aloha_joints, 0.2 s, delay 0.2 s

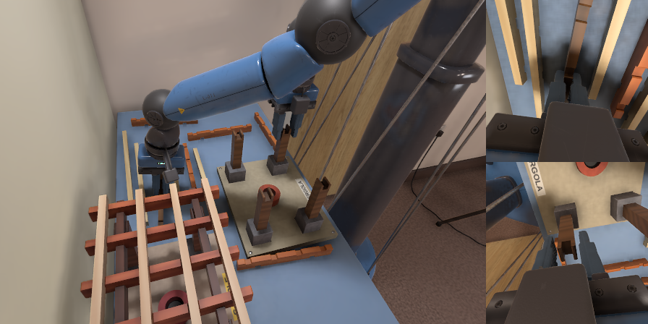R joints -54 -18 115 0 -97 -36, 225 -20 904, 0 0 -100, 100 0 0, 34. L joints -28 30 31 -4 -55 -66, 531 -13 782, 13 -1 -99, -99 10 -14, 10. Torso joints 816. Base. Camera 515 464 1299, -27 -69 -68, -95 30 8
[-0.491, 0.529, 0.550, -0.064, -0.954, -1.144, 0.11, -0.938, -0.312, 2.009, -0.004, -1.698, -0.632, 0.36, 0.816, 0.000, 0.000, 0.000]

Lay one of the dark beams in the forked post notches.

[-0.492, 0.500, 0.622, -0.062, -0.998, -1.147, 0.00, -0.939, -0.312, 2.028, -0.004, -1.716, -0.631, 0.36, 0.816, 0.000, 0.000, 0.000]
